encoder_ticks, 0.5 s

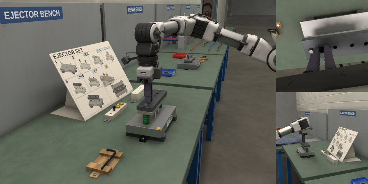R joints -8 109 -93 85 -69 89 74, 587 444 131, -2 -1 -100, 31 -95 0, 12. Torso joints 612. Base. Camera 158 1130 435, 54 -78 -32, -83 -56 -2
1954,3293,987,3011,1261,3060,2889,12,612,0,0,2048

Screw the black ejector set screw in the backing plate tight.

1955,3296,990,3009,1263,3065,2882,27,613,0,0,2048
